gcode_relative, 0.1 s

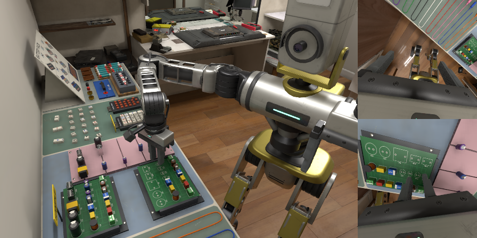R 335 -288 65, 0 0 -100, 2 -100 0, 25. L 361 180 327, 0 0 -100, 0 -100 0, 110. Base. Camera 742 162 639, -62 -54 -57, -66 75 0

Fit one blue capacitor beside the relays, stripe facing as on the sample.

T1 G91 G1 X-4.2 Y-12.3 Z0.2 A0.1 B0.0 C-10.9 S27.7
